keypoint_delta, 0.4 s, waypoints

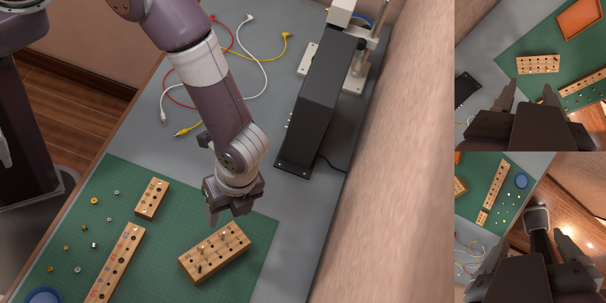R -330 707 402, 0 100 0, -92 0 -40, 94. L 75 864 418, 0 100 0, -92 0 -40, 55. Camera 1022, 7 84 54, 100 -9 0

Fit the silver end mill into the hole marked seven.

done
